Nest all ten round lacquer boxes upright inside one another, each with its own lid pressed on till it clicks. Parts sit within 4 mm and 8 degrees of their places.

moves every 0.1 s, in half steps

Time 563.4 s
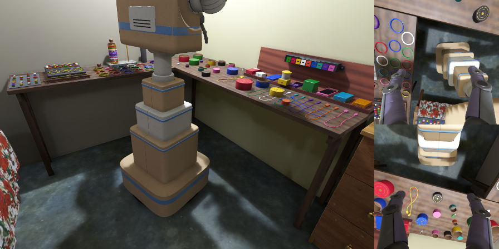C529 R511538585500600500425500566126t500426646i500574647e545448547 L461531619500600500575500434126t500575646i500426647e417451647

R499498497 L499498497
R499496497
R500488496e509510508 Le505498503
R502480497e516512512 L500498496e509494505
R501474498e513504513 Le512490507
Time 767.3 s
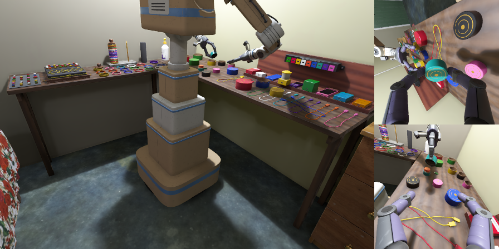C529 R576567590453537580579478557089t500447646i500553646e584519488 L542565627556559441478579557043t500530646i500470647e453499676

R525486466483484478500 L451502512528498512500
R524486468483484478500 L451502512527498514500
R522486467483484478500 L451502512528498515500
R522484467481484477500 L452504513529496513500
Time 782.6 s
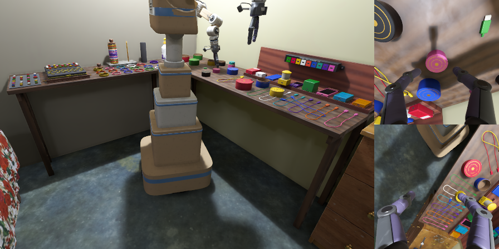C529 R570527500500600500545500589089t500447646i500553646e550447453 L553587638521598501496500600067t500542646i500459646e515497681

L497498501
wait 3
L499498502
L501498503
hold
hold
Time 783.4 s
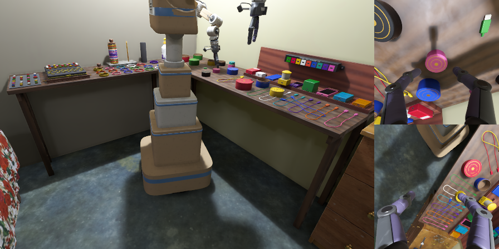C529 R570527500500600500545500589089t500447646i500553646e550447453 L553587638521598501496500600067t500542646i500459646e515497682

hold
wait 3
L497512501
L496526500
L496530500
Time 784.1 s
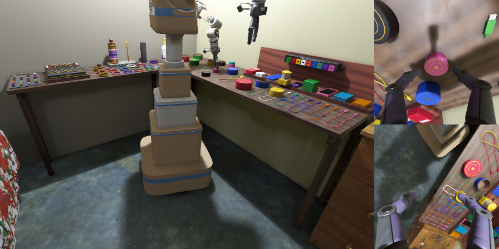C529 R570527500500600500545500589089t500447646i500553646e550447453 L553591638521598501496500600067t500542646i500459646e515498681

L497530501
L498522499
L498512499
hold
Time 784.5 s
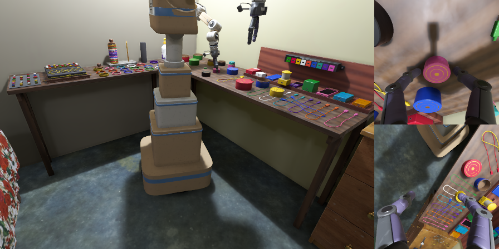C529 R570527500500600500545500589089t500447646i500553646e550447453 L553596638521598501496500600067t500542646i500459646e514501680

hold
L497498501
hold
Lt500494500i500506500
Lt500488500i500512500
Lt500488499i500512500
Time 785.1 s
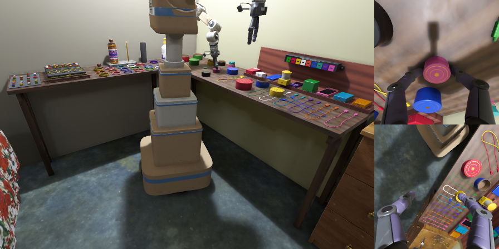C529 R570527500500600500545500589089t500447646i500553646e550447453 L553596638521598501496500600053t500535647i500466647e514501680

Lt500487499i500512500
Lt500498499i500504499
hold
L497496501
L499486502t500497499
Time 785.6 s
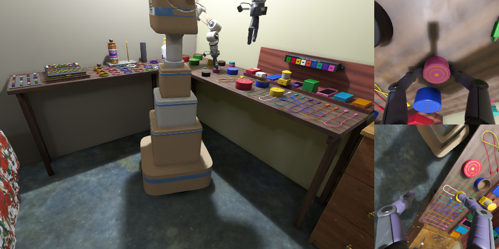C529 R570527500500600500545500589089t500447646i500553646e550447453 L553596638521598501496500600052t500535646i500466647e514501680

L502472504
L511458513e511470509
L521450527
L539452547
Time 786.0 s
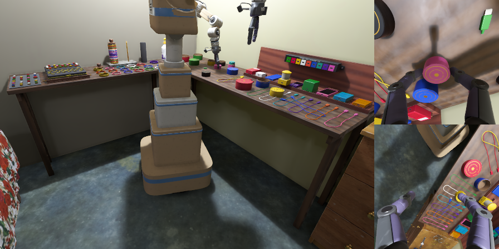C529 R570527500500600500545500589089t500447646i500553646e550448452 L556588641521598501496500600052t500534646i500466646e515496683

L558460563
L562472571
L565476574
L565480574
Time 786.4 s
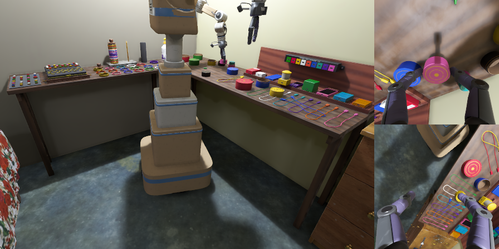C529 R570527500500600500545500589089t500447646i500553646e550448452 L569581656521598500497500600052t500534646i500466646e516489685

L566482573
L562484568
L557486565
L547492554
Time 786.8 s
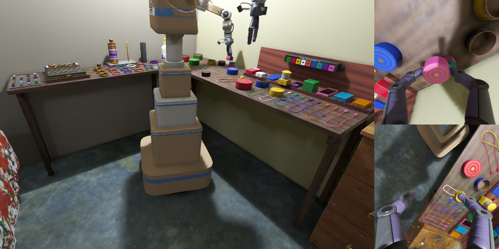C529 R570527500500600500545500589089t500447646i500553646e550448452 L584579672520598500497501600052t500534646i500466646e521487680

L537496543
L525500529
L511504516
L502502508
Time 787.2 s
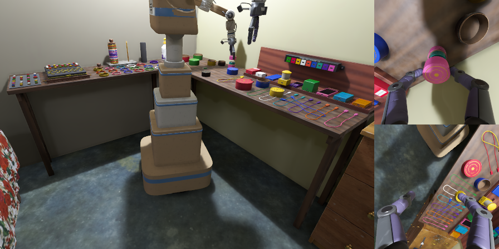C529 R570527500500600500545500589089t500447646i500553646e550448452 L590579679521598500497501600052t500534646i500466646e526487673

hold
hold
hold
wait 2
L493498496
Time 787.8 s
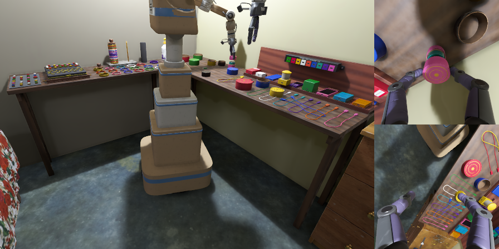C529 R570527500500600500545500589089t500447646i500553646e550448452 L590580679521598501497500600052t500534646i500466646e526488672

hold
L494496499
hold
hold
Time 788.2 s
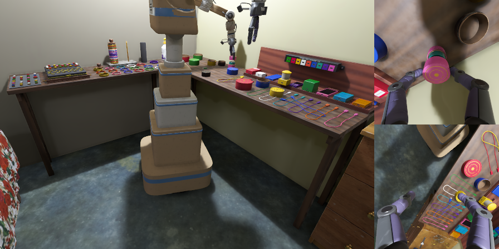C529 R570527500500600500545500589089t500447646i500553646e550448452 L590580679521598501496500600052t500534646i500466646e526488673

hold
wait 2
L495508501
L495518501
L496518500
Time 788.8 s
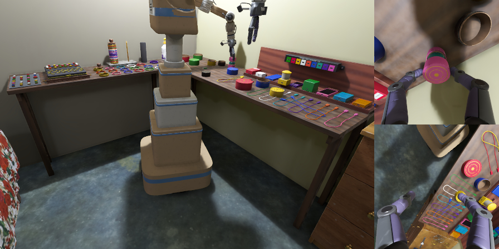C529 R570527500500600500545500589089t500447646i500553646e550448452 L590583679521598501497500600052t500534646i500466646e526489671

L496516500
L496520500
L494522499
L494516499
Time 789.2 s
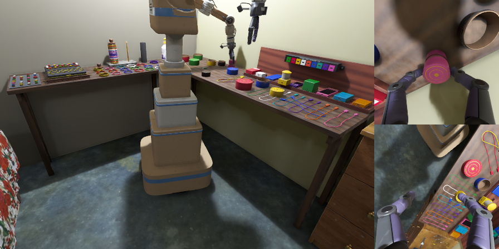C529 R570527500500600500545500589089t500447646i500553646e550448452 L590588679521598500497500600052t500534646i500466646e528493667

L496506500
L494504499
L494502499
hold
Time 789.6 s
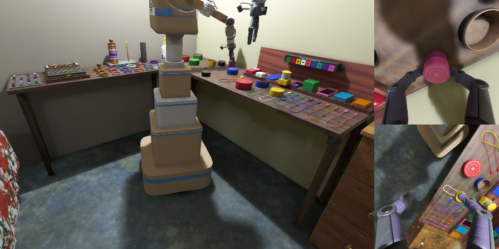C529 R570527500500600500545500589089t500447646i500553646e550448452 L590589679521598501497500600052t500534646i500466646e529495664

hold
hold
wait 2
L491496499
hold
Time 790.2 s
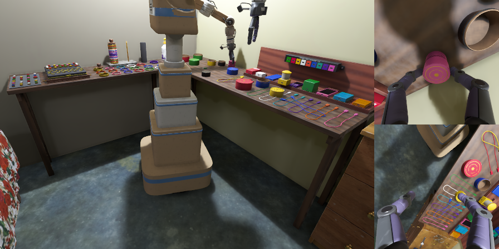C529 R570527500500600500545500589089t500447646i500553646e550448452 L590589679521598501497500600052t500534646i500466646e528494664

hold
hold
L494500499t500490498i500516496
L494504499t500479495i500532490
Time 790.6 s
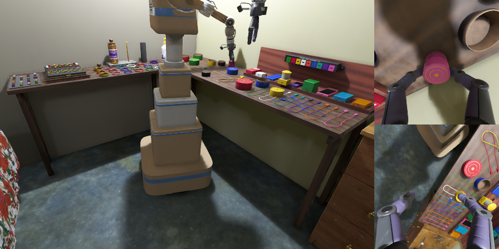C529 R570527500500600500545500589089t500447646i500553646e550448452 L590590679521598501496500600050t500534646i500467646e528495664

L494506499t500468489i500545480
L494510499t500467488i500545480
L492512498t500467488i500546480
L491514499i500546480
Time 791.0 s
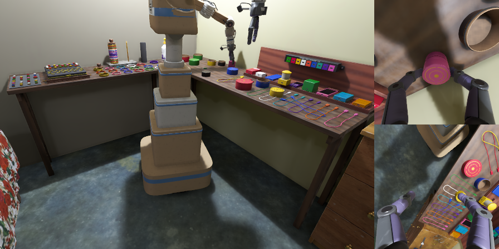C529 R570527500500600500545500589089t500447646i500553646e550448453 L590591679521598501496500600048t500532645i500467645e529497660

hold
hold
hold
L491502499t500473491i500539486
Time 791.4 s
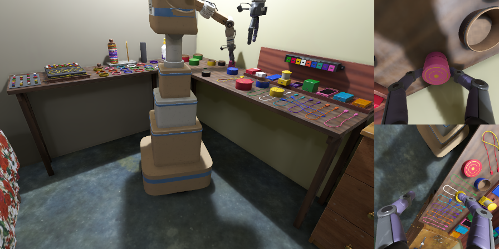C529 R570527500500600500545500589089t500447646i500553646e550447453 L590590679521598501496500600048t500532645i500467645e529497659

L489488498499500502500t500480495i500530492e498488515
L488466497t500484497i500524495e488474551
L489438503t500489498i500519496e477462577
L476426520t500490498i500516497e464462586
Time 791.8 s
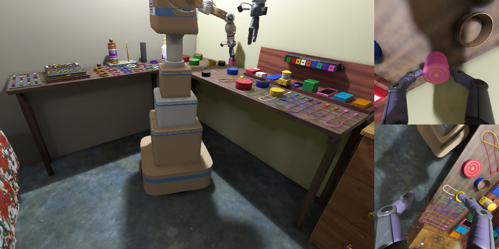C529 R570527500500600500545500589089t500447646i500553646e550447452 L589582680521598501496500600050t500533646i500467646e526492670

L457436537t500491498i500514497
L445454553t500492499i500513498
L439476561i500512498
L442490556t500493499i500511498
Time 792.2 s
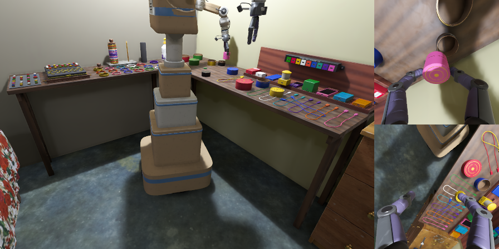C529 R570527500500600500545500589089t500447646i500553646e550447452 L578574692521598501496500600051t500534646i500467646e514487687

L451498545
L467504531i500510499
L481508516t500493499
L490506508
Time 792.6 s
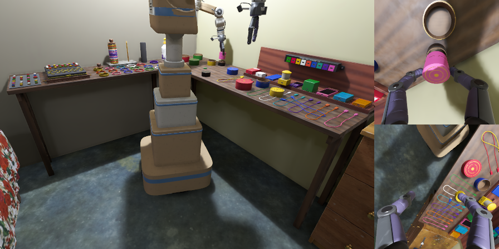C529 R570527500500600500545500589089t500447646i500553646e550447452 L572576699521598500496500600051t500534646i500466647e507487693

Li500510498
L498498496t500494499
hold
Li500509498
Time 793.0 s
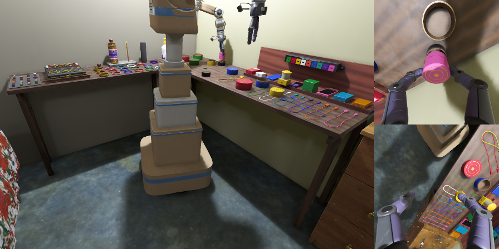C529 R570527500500600500545500589089t500447646i500553646e550447452 L572576699521598500496500600051t500534646i500466647e507487693

hold
hold
hold
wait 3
L501496498
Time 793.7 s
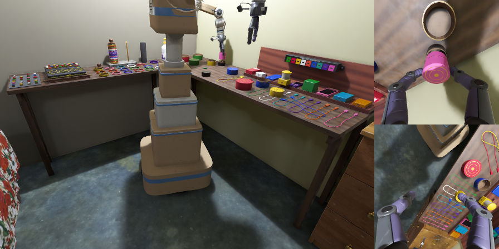C529 R570527500500600500545500589089t500447646i500553646e550447452 L572576699521598500496500600051t500534646i500466646e507487693

hold
hold
hold
hold
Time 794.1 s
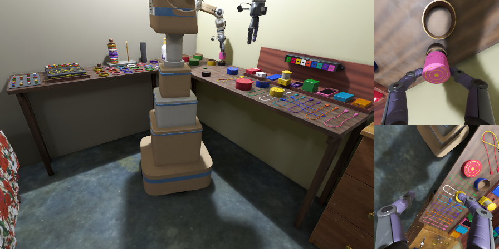C529 R570527500500600500545500589089t500447646i500553646e550447452 L572576698521598500496500600051t500534646i500466646e508487692

hold
hold
hold
L498510499
L497522501499500497500
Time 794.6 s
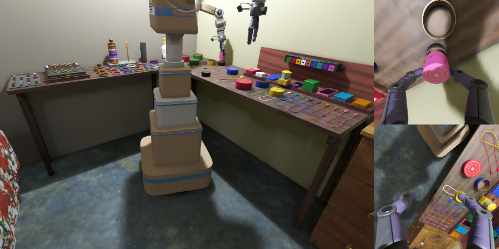C529 R570527500500600500545500589089t500447646i500553646e550447452 L572577699521598500496500600051t500534646i500466646e508488692

L497520501
L497514501
L497518498
L498524496
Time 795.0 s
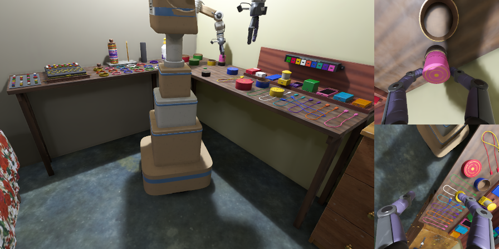C529 R570527500500600500545500589089t500447646i500553646e550447452 L572582699522598500496501600051t500534646i500466646e508490691

L497526498
L498524499
L498518499
L498510499
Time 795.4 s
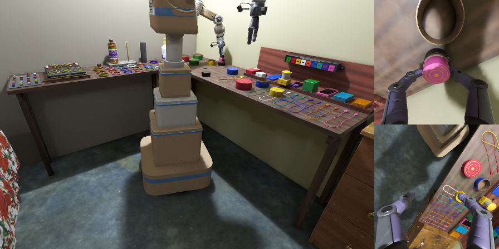C529 R570527500500600500545500589089t500447646i500553646e550447452 L572588699522598500496501600051t500534646i500466646e510494688

L497502498
L497498498
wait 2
Lt500497499i500505499
L497500498500502500500t500499500i500500501
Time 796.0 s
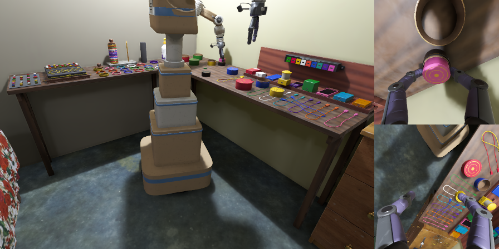C529 R570527500500600500545500589089t500447646i500553646e550447452 L572589699522598500496501600051t500534646i500466646e510494688

Lt500502500i500498500
Lt500504500i500496500
L497494498t500511500i500490500
L498488499t500512500i500489500
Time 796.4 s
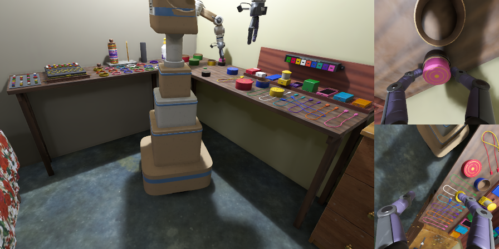C529 R570527500500600500545500589089t500447646i500553646e550447452 L572589699522598500497501600061t500539646i500462647e510494688

L498478499t500508500i500492500
L495466497500498500500
L490448489i500499500
L484436472500500500500
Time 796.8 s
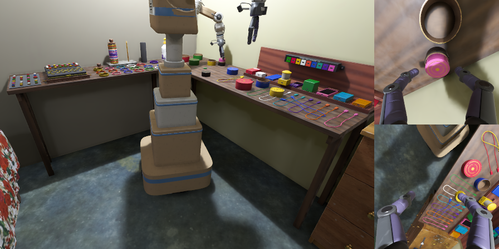C529 R570527500500600500545500589089t500447646i500553646e550447452 L572582698522598500496500600076t500547646i500454647e507491691

L472444446500502500500
L460466420
L453486404499504502500t500499500
L451502400499504502500
